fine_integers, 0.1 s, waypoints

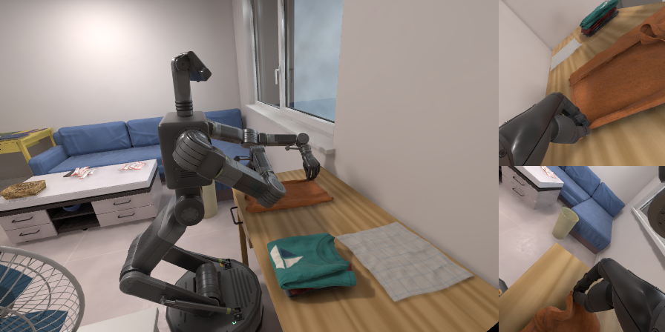R 303 205 795, 0 -1 -100, 0 100 -1, 0, tips 17 38 125, 23 50 126, 9 51 127, -13 47 122, -28 49 109. L 612 121 784, 0 -4 -100, -5 100 -4, 0, tips 15 -39 126, 22 -51 126, 5 -47 126, -13 -47 122, -28 -49 109. Base. Camera 61 -916 1362, 19 90 -39, 97 -23 -7
30335,20518,79513,-58,31399,-86,0,1725,3771,12498,2275,5006,12564,862,5057,12729,-1265,4718,12172,-2797,4897,10946,61175,12121,78384,832,-31373,614,0,1456,-3863,12571,2158,-5073,12579,532,-4700,12552,-1265,-4696,12201,-2793,-4858,10880,0,0,0

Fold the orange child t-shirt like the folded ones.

30392,20023,80607,31,31457,-80,23,1899,7057,10929,1938,3330,11795,550,3828,12060,-1262,4756,12165,-2788,4893,10946,61121,11818,78854,973,-31368,800,0,1861,-7474,10834,1886,-3133,11657,502,-3837,12076,-1265,-4690,12201,-2776,-4845,10874,8,0,0
